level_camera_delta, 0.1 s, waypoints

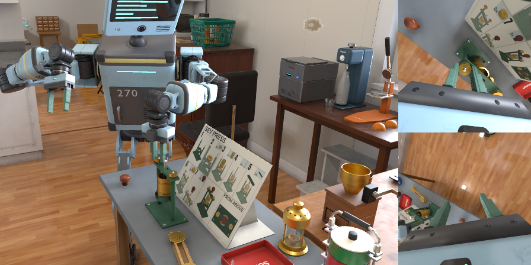R -507 421 1328, 1 87 -50, -88 25 41, 70. L -132 567 1237, 0 100 0, 85 0 -52, 27. Base. Camera 765, 1 35 94, 100 -2 0

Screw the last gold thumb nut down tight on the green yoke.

R500500500 L500498501500454500513 B500500500
